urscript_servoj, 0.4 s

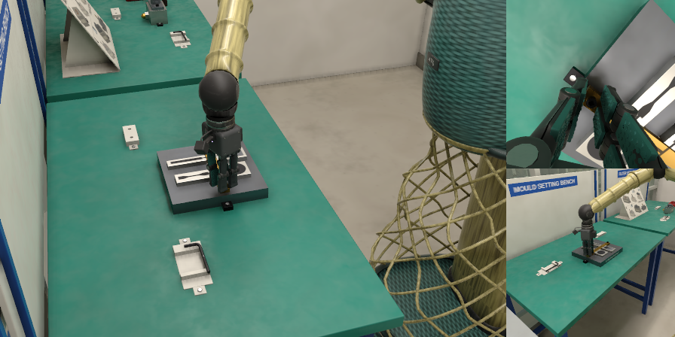R joints 103 11 62 90 -75 -65 -136, 741 117 62, -1 0 -100, 48 -88 -1, 20. Torso joints 686. Camera 873 1239 852, -15 -82 -56, -98 18 0
servoj([1.8040, 0.1974, 1.0788, 1.5725, -1.3066, -1.1378, -2.3804])
rq_move(209)
set_torso([0.686])

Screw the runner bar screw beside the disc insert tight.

servoj([1.8033, 0.1985, 1.0813, 1.5750, -1.3150, -1.1379, -2.5089])
